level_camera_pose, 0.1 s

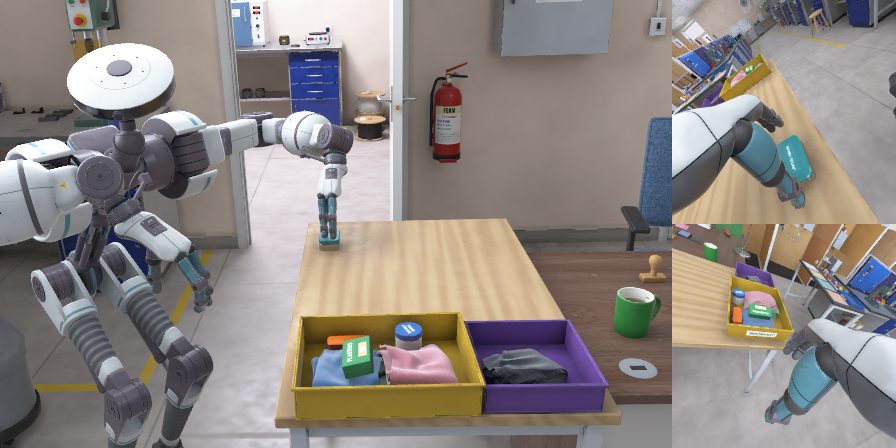R -318 572 1116, 6 99 9, 85 0 -53, 101, tips 21 -2 153, 30 118 155, 6 119 155. L -43 692 1746, 0 100 -5, 4 5 100, 119, tips 21 12 152, 30 -128 154, 6 -129 155. Base. Camera 757, -1 37 93, 100 3 0
R421643529506599509585500447101t500500500i500500500m500500500 L489673686500600495504505600119t500500500i500500500m500500500 B500500500

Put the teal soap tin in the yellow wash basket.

Rt500499500 L489678687
